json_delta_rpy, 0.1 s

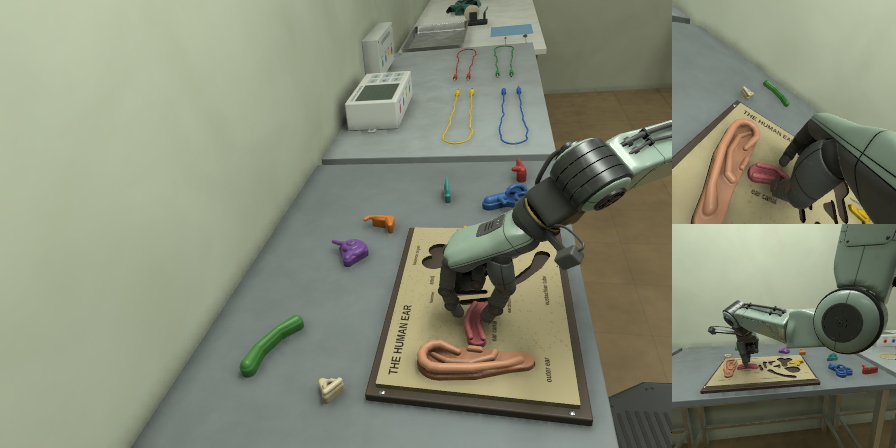R 525 233 53, 6 -2 -100, 97 -22 6, 11, tips 19 36 148, 21 77 150, 8 54 76, -13 52 68. Camera 548 852 583, 22 -84 -50, -97 -17 -14

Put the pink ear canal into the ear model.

{"arm": {"position": {"x": 12.7, "y": 8.1, "z": 10.1}, "rotation": {"roll": -1.6, "pitch": 0.4, "yaw": 4.0}, "grip": 0.18, "thumb": {"thumb_x": 0.0, "thumb_y": -4.3, "thumb_z": 0.0}, "index": {"index_x": -0.5, "index_y": 3.9, "index_z": -0.1}, "middle": {"middle_x": 0.0, "middle_y": 0.8, "middle_z": 3.2}, "ring": {"ring_x": 0.0, "ring_y": -1.0, "ring_z": 3.0}}}
